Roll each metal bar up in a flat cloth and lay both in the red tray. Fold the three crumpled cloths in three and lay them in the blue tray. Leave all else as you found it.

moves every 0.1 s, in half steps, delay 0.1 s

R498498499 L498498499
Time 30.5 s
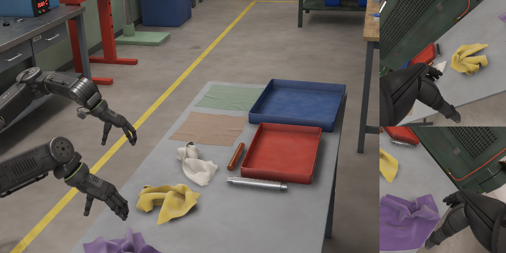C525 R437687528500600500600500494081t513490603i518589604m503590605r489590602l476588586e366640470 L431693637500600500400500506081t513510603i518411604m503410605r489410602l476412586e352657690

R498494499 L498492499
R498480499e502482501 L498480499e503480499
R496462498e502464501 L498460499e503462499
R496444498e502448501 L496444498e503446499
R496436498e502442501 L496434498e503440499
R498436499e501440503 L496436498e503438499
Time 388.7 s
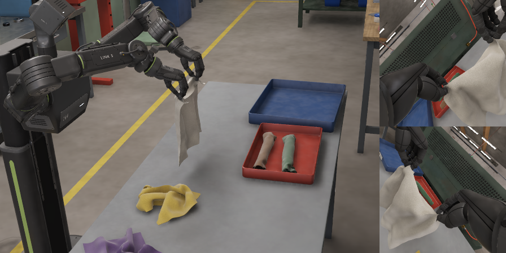C525 R483656643520598503597480512000t513538603i519549606m504542604r489540602l476541592e390617594 L495656682518598490413521546000t512461602i518451606m503456604r489458603l477456592e450622771

hold
hold
hold
hold
hold
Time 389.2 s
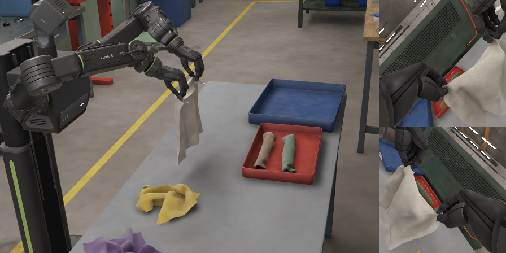C525 R483656643520598503597480512000t513538603i519549606m504542604r489540602l476541592e390617594 L495656682518598490413521546000t512461602i518451606m503456604r489458603l477456592e450622771

hold
hold
hold
R531498498499500497500 L531498498499500497500
R563498495500500496500e544508525 L564498497498502495500
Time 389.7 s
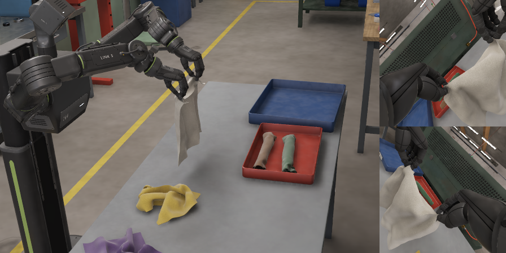C525 R483656643520598503597480512000t513538603i519549606m504542604r489540602l476541592e390617594 L495656682518598490413521546000t512461602i518451606m503456604r489458603l477456592e450622771

R588500492501500494500e559512534 L589500495
R595502493501500492500 L596502496496504494500
R588500492501500492500 L589500497496504494500
R581498494500500491500 L580498497495504491500
R573498492500500491500 L573498497495502491500
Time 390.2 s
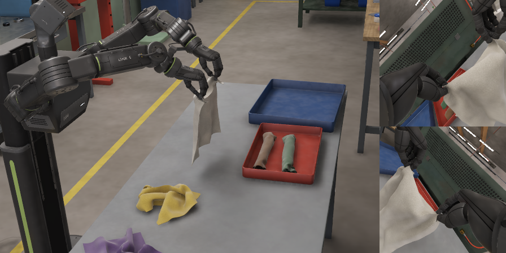C525 R500656642524597503596476512000t513538603i519549606m504542604r489540602l476541592e400620600 L513656681521597488415524547000t512461602i518451606m503456604r489458603l477456592e454626767

R568498494500500489500 L569498497495502491500
R563500495 L564500499497504492500
R556500496501502492500 L557500499496504494500e511516474
R551500498501502492500e536520533 L552498501496504494500
R545498498500502489500 L546498500495502491500
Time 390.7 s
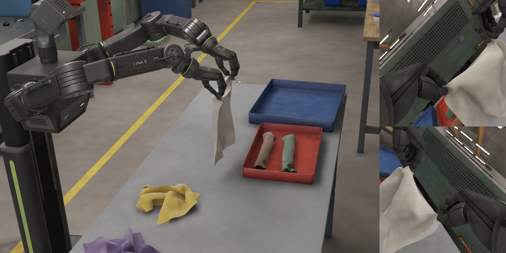C525 R514656641528596504595472512000t513538603i519549606m504542604r489540602l476541592e409625606 L527656680525596485417529549000t512461602i518451606m503456604r489458603l477456592e457630762

R538498499500500491500 L537498501495502491500
R531500498500500491500 L532498501495502491500
R524500500501500492500 L525498502496504494500
R518500499501500492500i498486495 L520500500496504494500
R512498498501500492500 L513498501496504494500
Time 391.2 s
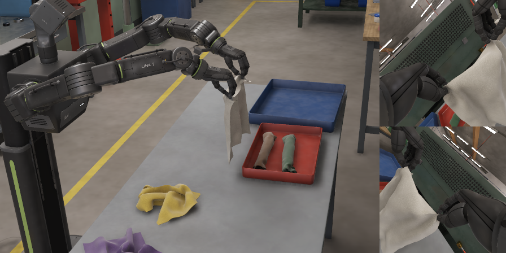C525 R522656641533594504593466512000t513538603i519549606m504542604r489540602l476541592e414628611 L535656680528594482420534550000t512461602i518451606m503456604r489458603l477456592e458632760

R504498500501500494500 L504500500496502494500
R497504501t502513494r500499500 L499504502
R492512503 L492512503501500498500
R486522503499500502500 L485522504502500501500
R481532505 L481530505503500503500
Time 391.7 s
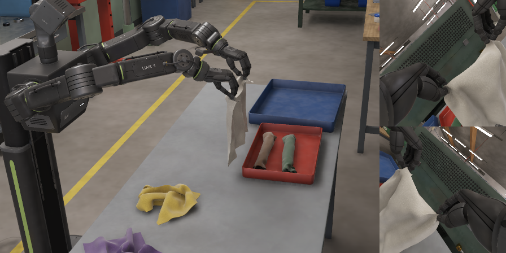C525 R523657641536593504592463512000t513538603i519548606m504542604r489539602l476541592e415629611 L536657680531593480422537550000t512461602i518451606m503456604r489458603l477456592e459633760

R475538507500500504500 L475538507
R472542510500500504500 L473542508503500503500
R470544509499500506500e491498490 L470544509502500505500
R467546510499500506500 L467546510504500506500
R462548512499500508500 L463548510503502508500e498508519
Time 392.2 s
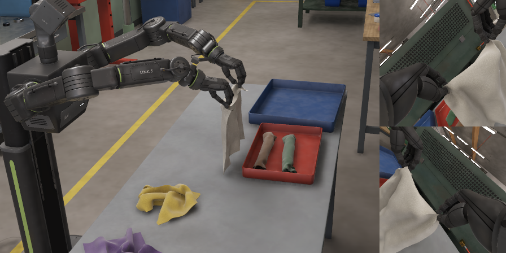C525 R519666642534594504593466512000t513538603i519548606m504542604r489539602l476541592e413629608 L531666682529594482421534551000t512461602i518451606m503456604r489458603l477456592e459635764

R458552512499500508500 L460552513506502507500
R454556515498500510500 L455556513505500509500
R450560515500500511500 L452560516505500509500
R447562516500500511500 L447562516505500509500
R445564517500500509500e492504488 L445564517505500509500
